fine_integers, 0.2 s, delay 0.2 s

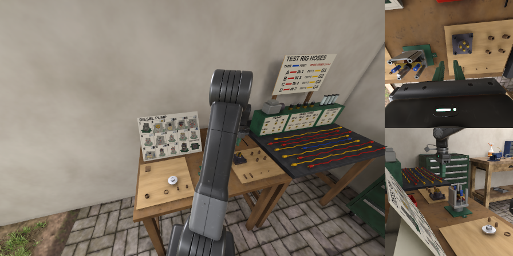R 572 -169 174, 0 0 -100, 37 -93 0, 22. Base. Camera -80 10 700, 83 11 -55, 13 -99 0
57173,-16857,17360,30855,5874,43,2180,0,0,0

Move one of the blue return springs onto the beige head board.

52028,-9565,17436,30885,5875,-34,2180,-11,7,-1
